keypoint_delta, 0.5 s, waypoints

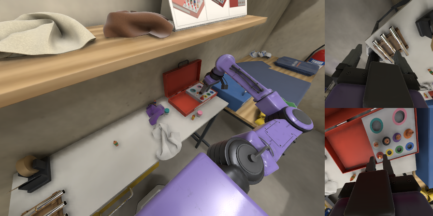R 277 449 561, -13 97 21, 87 1 50, 24. L -465 431 -102, 1 100 0, 21 0 98, 94. Base. Head -38 48. Camera 553, 0 74 67, 100 0 0

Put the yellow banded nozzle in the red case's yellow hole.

R408515347502506474521505489 L500500500 B500500500
